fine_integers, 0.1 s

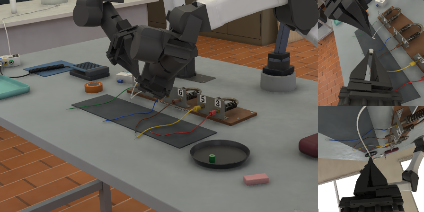R 393 -180 919, 8 75 -65, -97 22 13, 0. L 426 -99 953, -21 -78 -59, -66 56 -50, 11. Camera 1302 758 1293, -68 -65 -33, -68 73 -4
39270,-17964,91907,-14584,19449,8186,0,42571,-9893,95337,7559,-23028,10330,1090

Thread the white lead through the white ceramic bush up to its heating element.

38965,-18291,91679,-13870,20470,8283,0,42259,-10246,95179,7547,-23118,10213,789
